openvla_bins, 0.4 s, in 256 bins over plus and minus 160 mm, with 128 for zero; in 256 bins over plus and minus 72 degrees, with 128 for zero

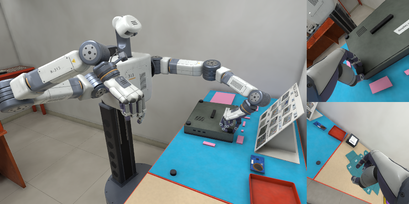R -62 50 605, 5 91 41, 86 17 -49, 15, tips 15 25 125, 15 68 125, 6 43 74, -10 41 66, -22 39 60. L 393 140 999, 5 91 41, 88 15 -44, 21, tips 15 -27 124, 24 -63 125, 6 -62 125, -10 -43 56, -22 -42 51. Base. Camera 628, -5 -91 -41

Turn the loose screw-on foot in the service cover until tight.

128 128 128 128 128 128 40 128 128 128 128 128 128 128 128 128 128 128 128 128 128 128 128 128 129 130 166 145 14 128 129 129 128 128 129 128 128 128 128 128 128 128 128 128 128 128 128
